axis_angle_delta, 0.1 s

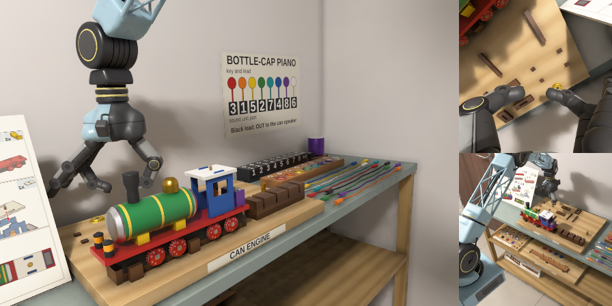R 853 231 101, 3 2 -100, 53 85 3, 37, tips 0 -31 158, 30 124 157, 0 29 160, -30 125 157. Camera 229 402 280, 80 -57 -19, -59 -81 -6

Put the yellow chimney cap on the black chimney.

position: 2.3 1.6 -1.6; rotation: -0.02 -0.06 1.00 16.5; gripper: 3.7; thumb: 0.0 0.0 0.0; index: 0.0 -0.1 0.1; middle: 0.0 0.0 0.0; ring: 0.0 0.0 0.0
